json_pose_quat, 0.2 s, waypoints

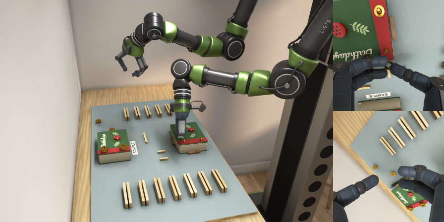R 618 -239 1061, 14 -17 -98, -79 58 -21, 30, tips 0 -24 129, 12 23 131, -12 23 131. L 469 31 907, 0 1 -100, 25 97 1, 2, tips 0 11 129, 12 -9 130, -12 -8 130. Base. Camera 726 867 1484, -21 -85 -48, -97 23 1
{"right": {"position": [0.618, -0.239, 1.061], "rotation": [0.023, -0.446, 0.888, -0.106], "gripper": 0.030, "thumb": [0.000, -0.024, 0.129], "index": [0.012, 0.023, 0.131], "middle": [-0.012, 0.023, 0.131]}, "left": {"position": [0.469, 0.031, 0.907], "rotation": [0.001, -0.126, -0.992, -0.006], "gripper": 0.002, "thumb": [0.000, 0.011, 0.129], "index": [0.012, -0.009, 0.130], "middle": [-0.012, -0.008, 0.130]}, "base": [0.000, 0.000, 0.000]}

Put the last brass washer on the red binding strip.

{"left": {"position": [0.465, 0.027, 0.909], "rotation": [0.001, -0.132, -0.991, -0.004], "gripper": 0.000, "thumb": [0.000, 0.007, 0.127], "index": [0.012, -0.006, 0.128], "middle": [-0.012, -0.006, 0.129]}}
